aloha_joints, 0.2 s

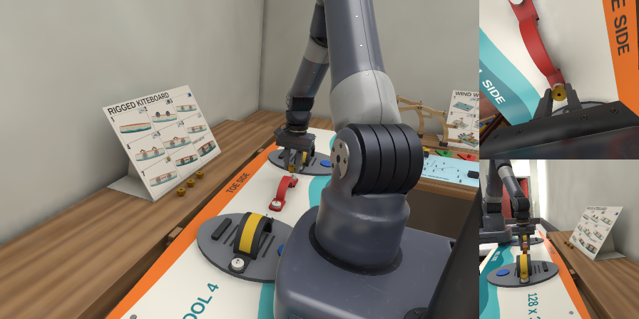R joints 60 45 96 0 39 -145, 274 -366 65, 0 0 -100, 100 -9 0, 27. Torso joints 594. Base. Camera 83 482 477, 37 -83 -42, -91 -42 3
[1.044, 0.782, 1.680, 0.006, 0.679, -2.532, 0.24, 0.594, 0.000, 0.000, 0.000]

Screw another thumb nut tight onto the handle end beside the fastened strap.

[1.058, 0.801, 1.666, 0.006, 0.675, -2.546, 0.00, 0.594, 0.000, 0.000, 0.000]
